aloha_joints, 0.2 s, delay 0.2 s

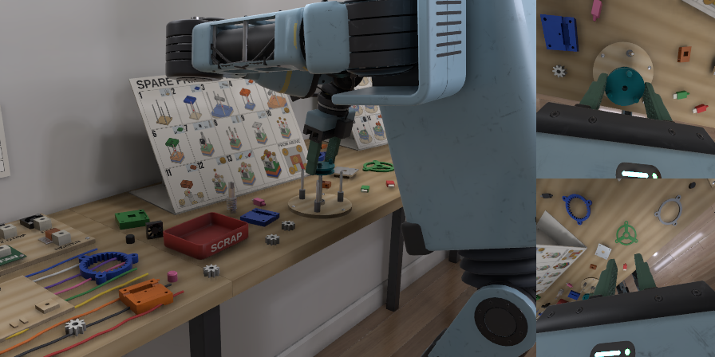R joints 124 71 -84 115 -78 105 -101, 403 -368 300, 1 0 -100, -56 -83 -1, 29. L joints 103 10 -101 122 -112 88 -64, 323 -7 93, 21 1 -98, 3 -100 0, 56. Torso joints 464. Base. Camera -364 923 429, 64 -71 -30, -75 -67 0
[1.802, 0.176, -1.771, 2.131, -1.961, 1.535, -1.115, 0.51, 2.158, 1.241, -1.473, 1.999, -1.358, 1.833, -1.763, 0.26, 0.464, 0.000, 0.000, 0.000]

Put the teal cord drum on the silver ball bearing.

[1.726, 0.167, -1.857, 2.078, -2.072, 1.479, -1.117, 0.42, 2.158, 1.242, -1.473, 1.999, -1.358, 1.833, -1.762, 0.26, 0.464, 0.000, 0.000, 0.000]
